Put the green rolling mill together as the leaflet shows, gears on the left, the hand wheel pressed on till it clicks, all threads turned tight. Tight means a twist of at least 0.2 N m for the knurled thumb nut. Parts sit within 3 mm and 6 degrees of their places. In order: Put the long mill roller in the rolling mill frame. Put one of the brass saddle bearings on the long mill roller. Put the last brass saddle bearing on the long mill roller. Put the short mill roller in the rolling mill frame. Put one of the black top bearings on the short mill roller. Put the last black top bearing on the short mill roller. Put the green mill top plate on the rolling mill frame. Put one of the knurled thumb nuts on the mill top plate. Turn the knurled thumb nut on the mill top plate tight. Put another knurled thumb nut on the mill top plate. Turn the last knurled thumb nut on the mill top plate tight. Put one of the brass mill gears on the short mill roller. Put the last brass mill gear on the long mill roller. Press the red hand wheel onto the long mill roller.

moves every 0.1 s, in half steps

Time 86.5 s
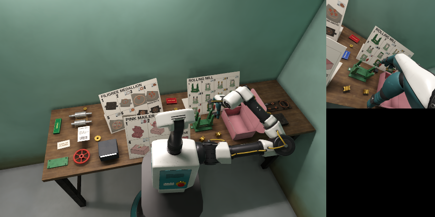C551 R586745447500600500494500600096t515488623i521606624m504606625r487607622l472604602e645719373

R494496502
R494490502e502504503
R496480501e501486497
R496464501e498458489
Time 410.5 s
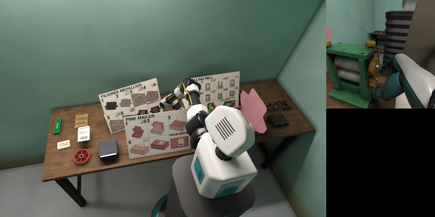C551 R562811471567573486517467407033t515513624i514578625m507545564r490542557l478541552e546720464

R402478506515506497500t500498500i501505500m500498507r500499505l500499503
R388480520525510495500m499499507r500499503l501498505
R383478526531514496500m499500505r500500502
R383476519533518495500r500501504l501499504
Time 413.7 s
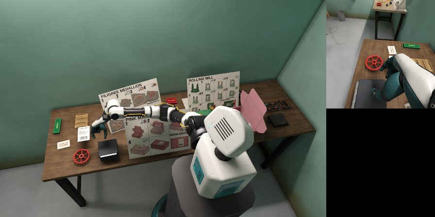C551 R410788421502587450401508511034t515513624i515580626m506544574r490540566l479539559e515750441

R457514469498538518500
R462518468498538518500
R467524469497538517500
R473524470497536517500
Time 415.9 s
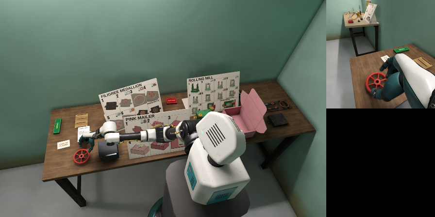C551 R389796405465582454413491549034t515513624i515580626m506544574r490540566l479539559e509768414

B539518496
B533515496
B523510497
B511505499
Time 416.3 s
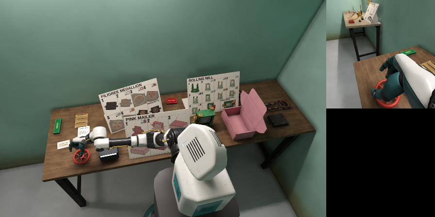C551 R378796398465582455414491550034t515513624i515580626m506544574r490540566l479539559e499768407

hold
hold
hold
hold
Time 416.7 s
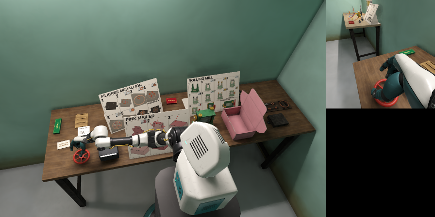C551 R380796399465582454414491550034t515513624i515580626m506544574r490540566l479539559e498768406

hold
hold
hold
hold
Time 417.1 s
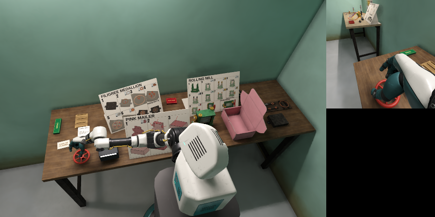C551 R379796398465582455414491550034t515513624i515580626m506544574r490540566l479539559e498768406

R509512513497510499500t500504500i500497500
R514530524496520498500t500505500i500495500
R519548535492528496500t500501500i500499500
R521552541492532496500t501511499i501489499m500500499r500500499l500500499
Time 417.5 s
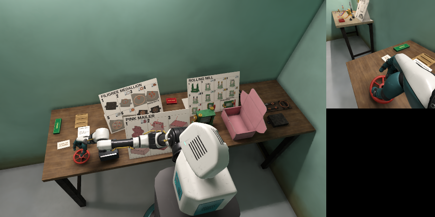C551 R381803404461581457421494561029t515516624i515577626m506544574r490540566l479539559e500769405

R522554543492532496500t500502500i500499500m500500501l500500501
R520548537493530497500t500510499i500489498m500500499l500500499
R517542532494526499500t499497500i499504500m500500501l500500501
R512532525496520498500
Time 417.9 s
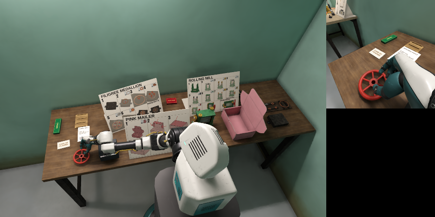C551 R384812411454580461434499575021t515522624i515572625m506544573r490540566l478539559e503771404

R506518515r500500501
hold
hold
hold
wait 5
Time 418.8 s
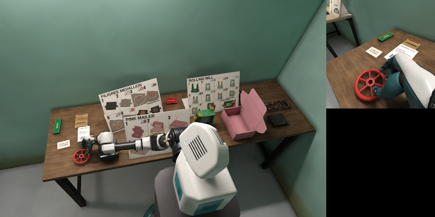C551 R384814413454580462436500577026t515518624i515576625m506544574r490540566l478539560e503771404

R490514490498502501500
R480532482
R475544478
R475542478
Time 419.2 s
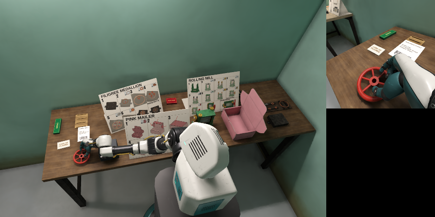C551 R381821410453580461437500577026t515518624i515576625m506544574r490540566l478539560e499772398

R480536482
R487526485
R494512492
hold
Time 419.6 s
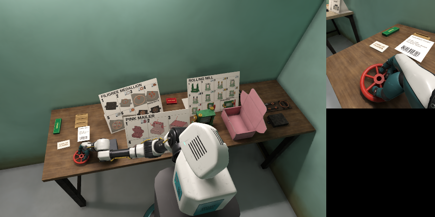C551 R378825408453580461437500577026t515518624i515576625m506544574r490540566l478539560e495773393

hold
R502498499
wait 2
Rt500505500i500496500
hold
Ri500495500
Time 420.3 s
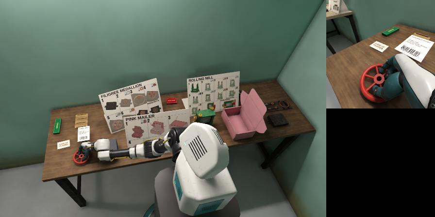C551 R378826408453580462437500577022t515522624i515573625m506544574r490540566l478539560e495773393

Rt500503500i500496500
Rt500503500i500496500
Ri500495500
Rt500503500
Rt501504500i500495500
Rt500504500i500494500
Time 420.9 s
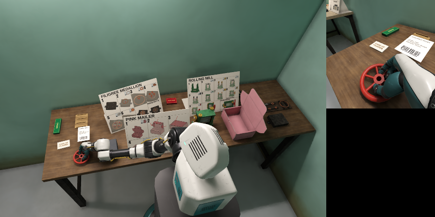C551 R378825408453580462437500577016t515525624i515568626m506544574r490540566l478539560e495773393

Rt500499500i500494500
Ri500492500
Rt500502500i500495499
Rt501513498i502486496m500500499r500500498l501500499
Rt502524493i504477491m500500497r500500497l501500497
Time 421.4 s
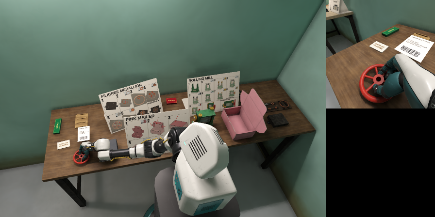C551 R378825408453580462437500577015t515525625i515565626m506544574r490540566l479539559e495773393

Rt503527492i505474490
Rt502523493i504477491m500500497r500500497l501500497
R511480505t502519495i503480493m500500497r500500497l501500497
R525452519t502521494i501479492m500500497
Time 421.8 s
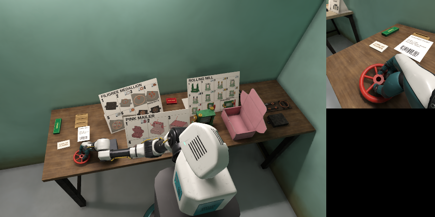C551 R379825408454580462437501577014t514525625i517564626m506544570r490540562l479539556e495773393

R537426526497504499500t503523493i502478492m500500497r500500497l500500498
R543414521491510494500t505526492i503475490m500500497r500500497l500500498
R543424510484516487500t505528490i504473488m500500497l500500498
R537438501479522483500t505529490i505472488m500500497r500501498l500501498
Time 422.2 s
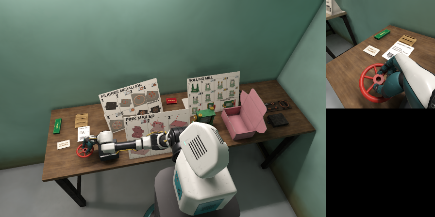C551 R387811412455580460443509582013t514526624i517564626m506544566r490540559l479539553e504771405

R531452499477526480500m500500497r500501498
R527460504475526478500l500501499
R524462510474526479500t505530489m500501498r499501499l500501499
R525462519474526479500
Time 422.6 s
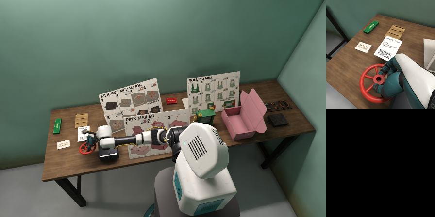C551 R392804413458578454461530587013t515526624i515564626m506544563r490541557l478541552e504767411

R527462525475528478500
R526462531474526476500t504529490r500502499l500501499
R524464532474526476500
R522464533475526478500
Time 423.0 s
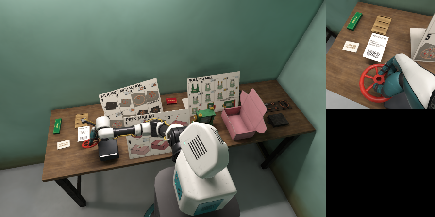C551 R397798419461576449483549586013t515526624i515564626m506545563r490543556l478542551e502760420

R521466531475526478500
R521466531475526478500
R523466530475526478500
R523466528475526478500
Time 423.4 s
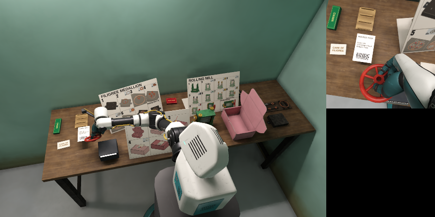C551 R401793425462573443506563577013t515526624i515565626m506545563r490543556l478542551e500750428

R524468525475528478500
R526468524477528477500
R527468523477526477500
R527468525477526477500
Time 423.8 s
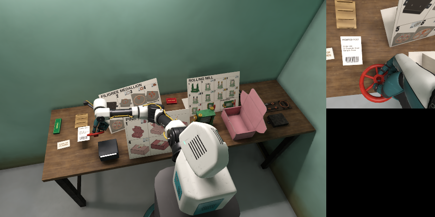C551 R405788430462570439529572564013t515526624i515565626m506545563r490543556l478542551e498742433

R527468525475526478500
R528468527475528478500
R530466526477526480500
R531464528477528480500
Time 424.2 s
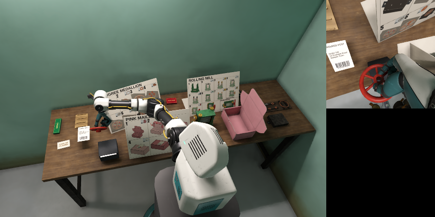C551 R410782435461565435550575545013t516526624i515565626m506545563r490543556l478542551e497734437

R531464528477528480500
R531466528477528480500
R532466526477526480500
R533466524477526480500
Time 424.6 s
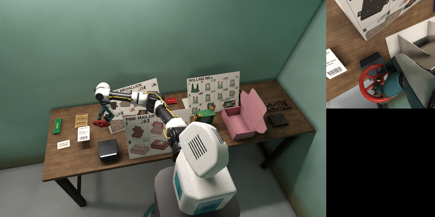C551 R415776441457560433566572522013t516526624i515564626m506545563r490543556l478542551e497727440

R531470520478524481500
R527474515482522483500
R521480510488516489500
R512486504494508494500
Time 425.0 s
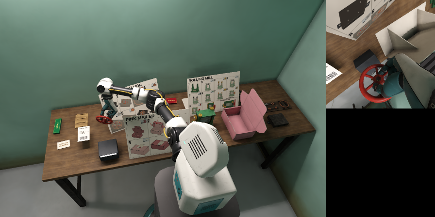C551 R419773444454557432575566505013t516526625i515564626m506545563r490543556l478542551e497723441

Rt501529489
hold
hold
hold
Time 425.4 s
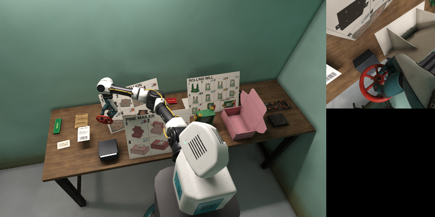C551 R419773444454557432575566504013t516527624i515565626m506545563r490543556l478542551e497723441

hold
R507494496
hold
hold
R505496497
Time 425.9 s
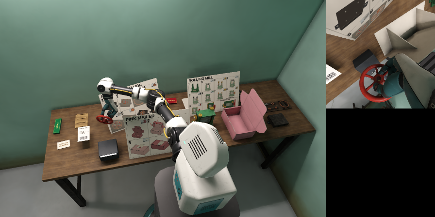C551 R419772444454557432575566504013t516527624i515565626m506545563r490543556l478542551e498722442

hold
hold
B499500497
B496498490
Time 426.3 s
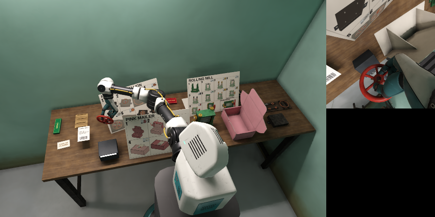C551 R420773445453557433575566504013t516527624i515565626m506545563r490543556l478542551e498722442

B491496479
B485495467
B480494455
B476492446
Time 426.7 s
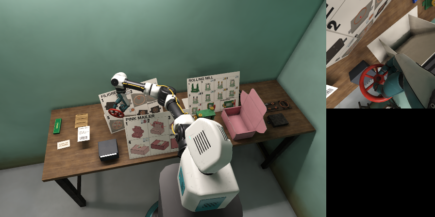C551 R440773461447557438575566496013t516527624i515565626m506545563r490543556l478542551e514722448

B472491437
B470490431
Rt500528490 B468490425
B466489421
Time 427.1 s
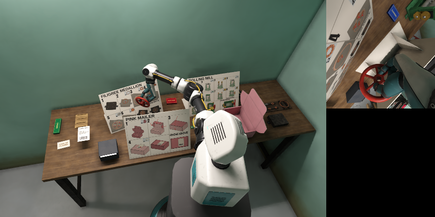C551 R482773485435557450573566481013t515527624i515565626m506545563r490543556l478542551e551722457

B464489419
B464489419
B465490421
B467490425
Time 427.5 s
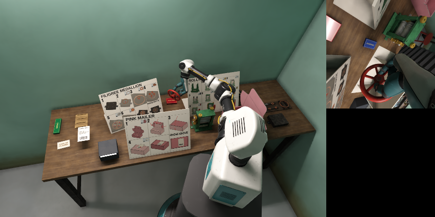C551 R535773501425557467566566464013t514527624i515565626m506545563r490543556l478542551e596722458

B469490430
B472491435
B476492444
B480493454
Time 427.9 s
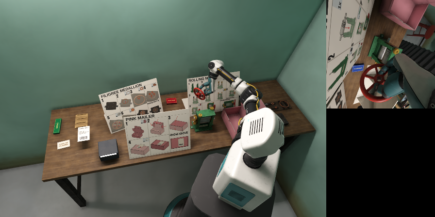C551 R577772504420557481558566453013t513527624i515565626m506545563r490543556l478542551e631722451

B485495466
Rt504528490 B490497476
B495498488
hold
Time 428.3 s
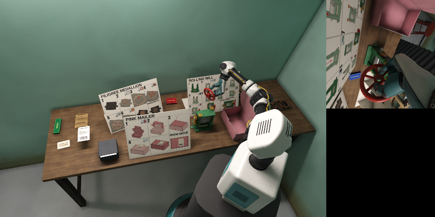C551 R591772503419557486556566450013t514527624i515565626m506545563r490543556l478542551e644722446

hold
hold
hold
hold
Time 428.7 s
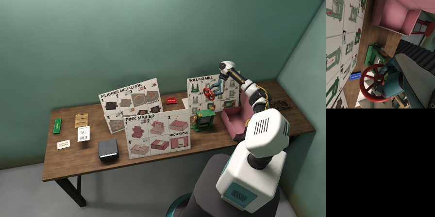C551 R590773504419557485556566450013t515527624i515565626m506545563r490543556l478542551e644722446

hold
hold
hold
R517516489492506496500
R535536481484514491500
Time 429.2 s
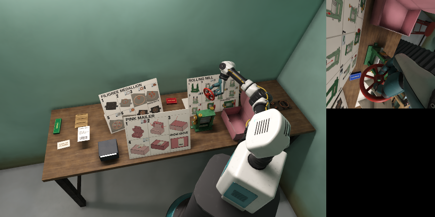C551 R591774504420558485556565448013t515527624i515565626m506545563r490543556l478542551e644722446

R557552474479520487500
R569554473478524486500
R570562467475524485500
R562566463474526486500
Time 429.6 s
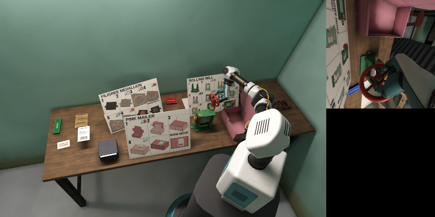C551 R603786500423563488552551432013t515527624i515565626m506545563r490543556l478542551e647723445

R556562457475524485500
R550554456477524487500
R534554450478526493500
R513560445479528505500
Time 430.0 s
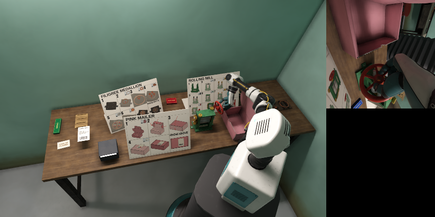C551 R613798492426567490542535416013t515527624i515565626m506545563r490543556l478542551e649727442

R502560446481526511500i505472489
R496554452483524514500
R496542462488520511500
R494530470491516508500
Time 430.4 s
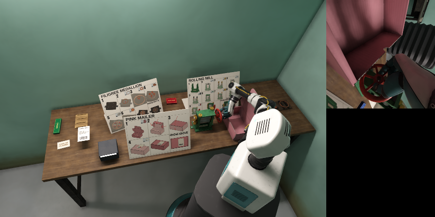C551 R613810484420560496525527407013t515527624i515565626m506545563r490543556l478542551e652732439

R498514482496510505500
hold
hold
hold
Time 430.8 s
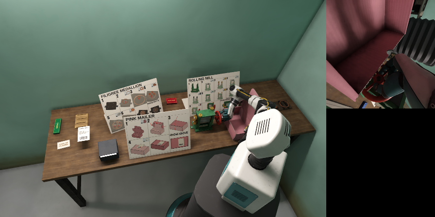C551 R613813482419558498520526406013t515527624i515565626m506545563r490543556l478542551e652733438

hold
hold
R498492497
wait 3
R499494498499498503500
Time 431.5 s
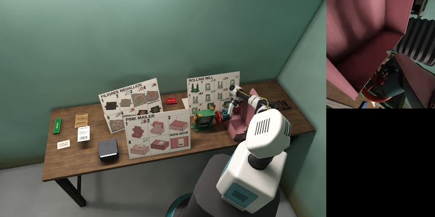C551 R612812482419558498521526406013t515527624i515565626m506545563r490543556l478542551e652733438

R501494497498496508500
R497494495497494509500
R490494492
R486494493
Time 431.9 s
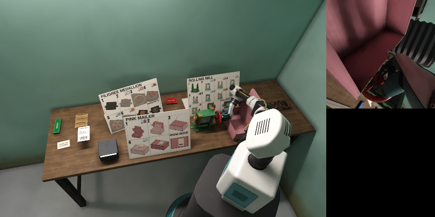C551 R612812482416554495522525406013t515527624i515565626m506545563r490543556l478542551e649737438

R487494492
R490494492
R491494494
R488494493
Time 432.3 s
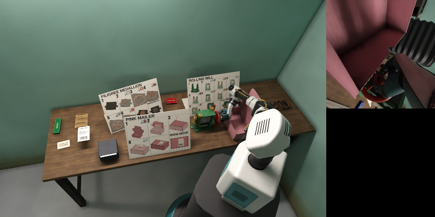C551 R610812482416554495522525406013t515527624i515565626m506545563r490543556l478542551e649737438

R486494493
R486492493
R487492495
R487492495
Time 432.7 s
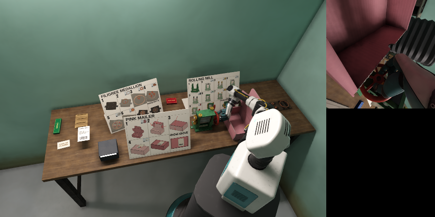C551 R608812481416554495522525406013t515527624i516565626m506545563r490543556l478542551e650736438

R486494493
R487494495
R491494494
hold
